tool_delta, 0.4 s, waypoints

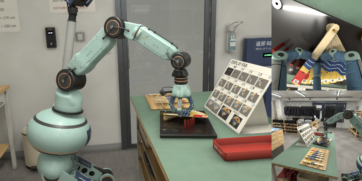R 195 403 1239, 0 100 0, 26 0 96, 22, tips 0 -21 132, 15 10 131, -15 10 131. Base. Camera 452, -1 22 98, 100 3 0

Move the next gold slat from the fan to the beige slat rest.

R500500475500500500496t500503499i499499499m500497499 B500500500
